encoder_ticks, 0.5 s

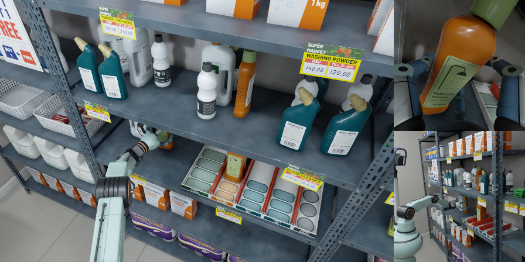R joints -30 74 50 54 -55 50, 812 294 140, 98 -20 0, -20 -98 -2, 92, tips 0 -56 146, 44 30 146, -45 29 147. Torso joints 313. Base. Camera -43 -255 1071, 66 30 -69, 41 -91 0
1702,2888,2614,2665,1422,2613,92,0,-56,146,44,30,146,-45,29,147,313,0,0,2048

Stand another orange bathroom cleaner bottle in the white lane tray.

1701,2875,2627,2662,1417,2616,77,0,-22,140,33,6,143,-33,14,145,313,0,0,2048
